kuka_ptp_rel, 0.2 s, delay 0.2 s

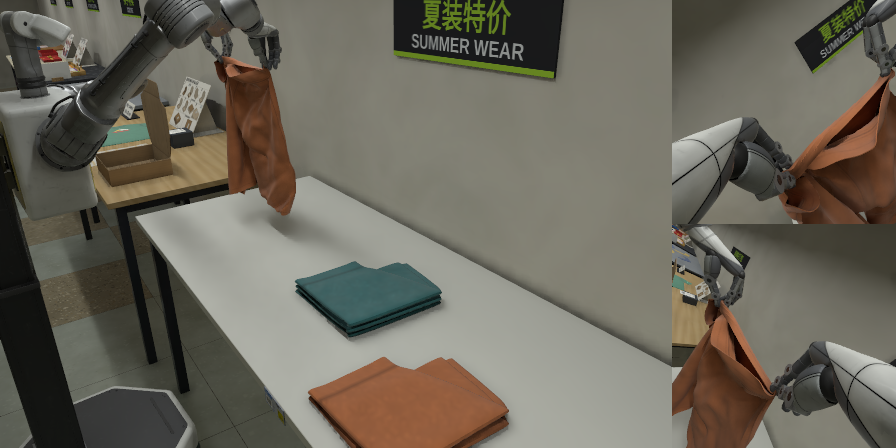R joints 133 71 -110 115 96 -33 41, 648 -117 1356, 21 16 -96, 79 56 27, 0, tips 21 60 129, 31 63 138, 5 46 130, -11 49 129. L joints 76 53 -28 118 62 -99 52, 646 165 1355, 25 -7 -97, -93 25 -26, 0, tips 17 -42 135, 26 -58 137, 6 -56 135, -11 -51 132. Torso joints 766. Base. Camera -158 -1598 1587, 52 75 -40, 81 -58 -4

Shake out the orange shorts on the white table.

R: PTP_REL {A1 0.01, A2 -0.06, A3 0.03, A4 0.02, A5 -0.07, A6 -0.02, A7 0.14}
L: PTP_REL {A1 0.12, A2 -0.13, A3 -0.11, A4 -0.02, A5 -0.07, A6 -0.06, A7 0.11}
